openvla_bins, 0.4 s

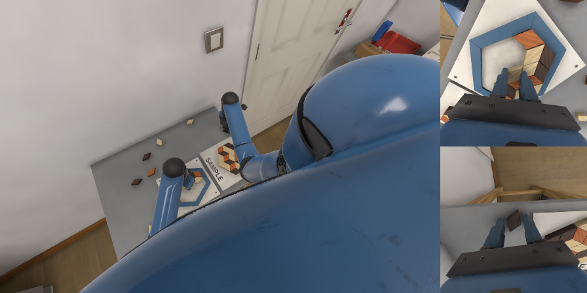R 43 -98 938, 0 46 89, 64 68 -36, 40. L -155 177 775, 0 46 89, -88 -41 22, 26. Base. Camera 809, 0 -46 -89

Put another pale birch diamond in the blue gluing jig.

128 128 128 128 128 128 110 129 128 128 128 128 128 110 128 128 128
